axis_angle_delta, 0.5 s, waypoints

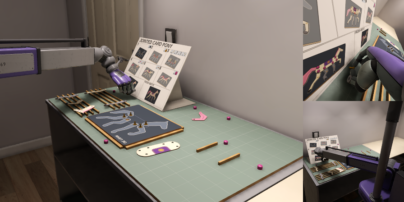R 760 335 20, 16 7 -98, 39 -92 0, 0, tips 18 36 104, 19 59 104, 7 32 71, -8 28 65, -17 31 56. Base. Camera 326 -933 452, 38 86 -33, 91 -41 0

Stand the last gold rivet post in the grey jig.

position: -1.5 -8.7 3.8; rotation: -0.01 0.01 1.00 11.3; thumb: 0.0 0.3 -0.3; index: 0.1 -0.5 -0.3; middle: 0.0 0.0 -0.1; ring: 0.0 0.0 -0.2; little: 0.1 0.0 0.1
base: 0.0 0.0 0.0
